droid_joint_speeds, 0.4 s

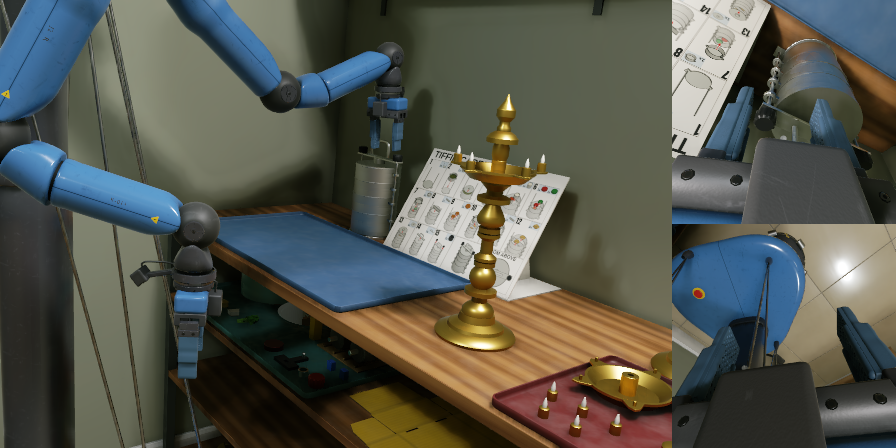R joints 0 -36 111 0 -75 0, 190 -216 815, 0 0 -100, 0 -100 0, 94. L joints 26 42 73 0 -111 -158, 612 469 1106, 7 3 -100, -74 67 -3, 55. Torso joints 809. Base. Camera 281 -1242 1308, 12 96 -24, 99 -11 8

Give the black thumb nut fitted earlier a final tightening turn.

[0.00, 0.00, 0.00, 0.00, 0.00, 0.00, 0.00, 0.00, -0.62, 0.79, 0.00, -0.03, 0.56, 0.00, 0.000, 0.000, 0.000, 0.000]
